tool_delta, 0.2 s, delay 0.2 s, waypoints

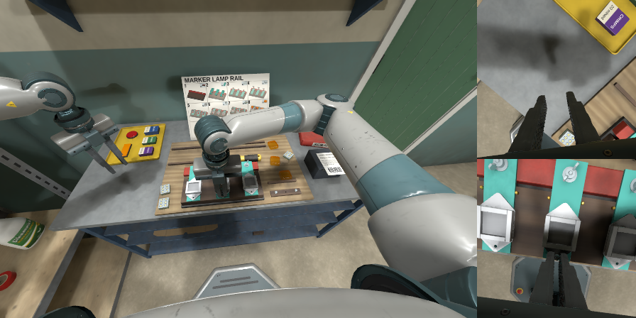R -56 494 276, 0 100 0, 99 0 11, 8. L -415 427 341, 0 100 0, 53 0 85, 33. Base. Camera 575, 0 76 66, 100 0 0

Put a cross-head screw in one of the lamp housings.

R500500510500500500499 L499500500500500501500 B500500500
